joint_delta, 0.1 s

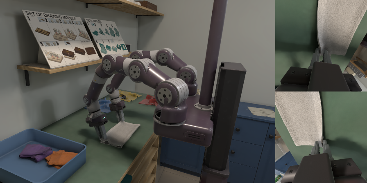R joints -1 56 29 63 1 51 -89, 456 -179 890, -32 0 -95, 95 0 -32, 16. L joints -15 66 10 73 6 50 -80, 448 67 890, -34 1 -94, -94 1 34, 16. Torso joints 822. Base. Camera -77 902 1463, 35 -89 -29, -92 -38 5

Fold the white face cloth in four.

R502497501502501497498500 L500500499499500502501500 B500500500
